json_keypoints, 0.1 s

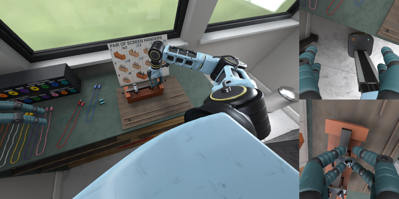R 438 -325 133, 0 0 -100, -100 9 0, 11, tips 18 -14 131, 19 14 131, -19 14 130, -19 -14 131. L 361 199 379, 0 0 -100, 0 -100 0, 112, tips 19 66 131, 19 -66 131, -19 -66 131, -19 66 131. Base. Head -36 58. Camera 109 -41 629, 42 -31 -85, -59 -81 0
{"right": {"points": [437.3, -324.3, 252.6, 453.2, -326.3, 132.6, 422.3, -323.4, 132.5], "thumb": [18.3, -13.6, 130.8], "index": [18.6, 13.7, 130.5], "middle": [-18.6, 14.3, 130.5], "ring": [-18.6, -14.5, 130.6]}, "left": {"points": [361.1, 198.8, 499.3, 360.9, 132.8, 379.3, 360.8, 264.5, 379.2], "thumb": [18.6, 66.1, 131.0], "index": [18.6, -66.1, 131.1], "middle": [-18.6, -66.1, 131.1], "ring": [-18.6, 66.1, 131.0]}, "base": [0.0, 0.0, 0.000], "head": [-0.632, 1.019]}

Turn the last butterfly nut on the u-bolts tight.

{"right": {"points": [425.9, -320.1, 251.9, 435.1, -328.7, 132.0, 416.5, -312.7, 131.9], "thumb": [18.3, -9.6, 128.8], "index": [18.6, 7.7, 128.5], "middle": [-18.6, 8.2, 128.5], "ring": [-18.6, -8.5, 128.6]}, "left": {"points": [360.9, 198.8, 499.3, 360.7, 132.9, 379.4, 360.6, 264.6, 379.3]}}
